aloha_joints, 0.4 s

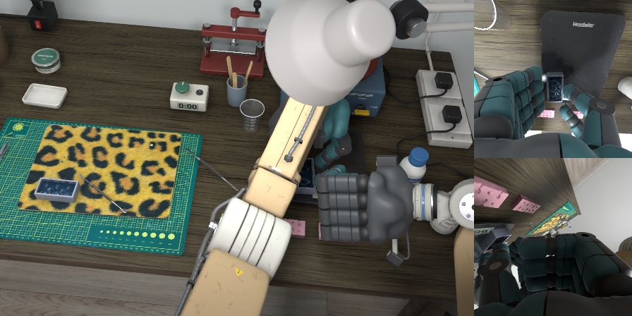R joints 36 4 101 66 -87 -101, 574 56 127, 16 91 -37, -77 35 53, 51, tips 0 -106 175, 43 -29 118, 14 -29 118, -14 -29 118, -43 -29 118. L joints 79 2 41 13 -110 114, 706 54 74, 0 0 -100, 6 -100 -1, 40, tips 0 35 180, 43 -31 184, 14 -31 184, -14 -31 184, -43 -31 184. Torso joints 345. Camera 99 169 855, 60 2 -80, 9 -100 4
[1.380, 0.039, 0.718, 0.226, -1.928, 1.995, 0.26, 0.000, 0.035, 0.180, 0.043, -0.031, 0.184, 0.014, -0.031, 0.184, -0.014, -0.031, 0.184, -0.043, -0.031, 0.184, 0.623, 0.074, 1.760, 1.156, -1.522, -1.755, 0.32, 0.000, -0.106, 0.175, 0.043, -0.029, 0.118, 0.014, -0.029, 0.118, -0.014, -0.029, 0.118, -0.043, -0.029, 0.118, 0.345]

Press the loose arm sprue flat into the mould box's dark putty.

[1.381, 0.039, 0.717, 0.226, -1.928, 1.995, 0.26, 0.000, 0.034, 0.180, 0.043, -0.031, 0.184, 0.014, -0.031, 0.184, -0.014, -0.031, 0.184, -0.043, -0.031, 0.184, 0.614, 0.062, 1.743, 1.145, -1.515, -1.780, 0.33, 0.000, -0.106, 0.174, 0.043, -0.029, 0.119, 0.014, -0.029, 0.119, -0.014, -0.029, 0.119, -0.043, -0.029, 0.119, 0.345]
